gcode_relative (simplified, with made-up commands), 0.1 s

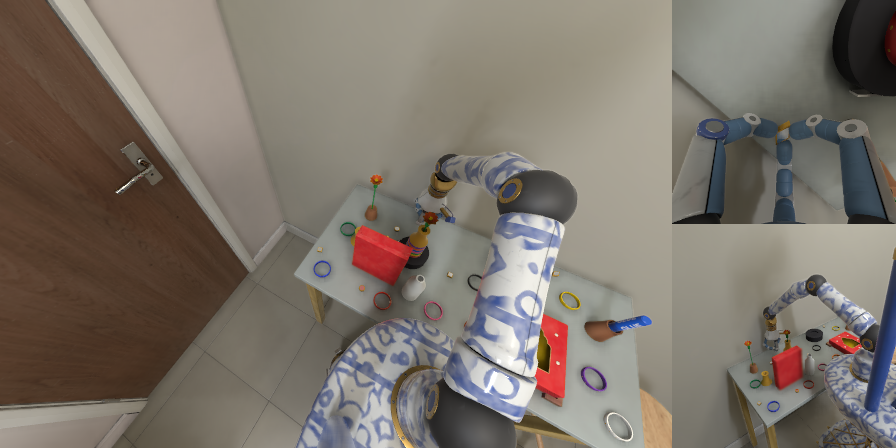R 600 154 33, 0 0 -100, -36 93 0, 15, tips 0 -17 133, 12 8 132, -13 8 132. Base. Camera 2 185 767, 49 27 -83, 48 -88 0

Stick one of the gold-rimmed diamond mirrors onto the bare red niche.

G91 G1 X-7.6 Y-18.1 Z5.5 A-0.2 B0.4 C-4.1 S0.1
